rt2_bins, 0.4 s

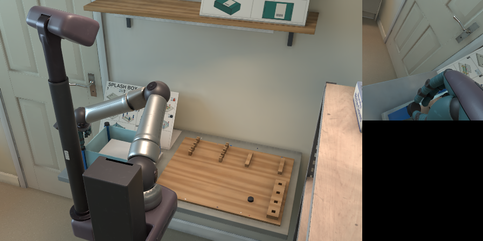R 400 474 168, 1 0 -100, 77 64 0, 13, tips 15 32 124, 24 59 126, 6 61 125, -10 40 66, -21 39 60. Base. Camera -816 -474 1202, 80 30 -53, 35 -94 -1

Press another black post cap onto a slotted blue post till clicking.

0 128 128 124 128 128 128 255 128 132 128 128 122 127 128 124 128 128 128 128 128 128 128 128 128 128
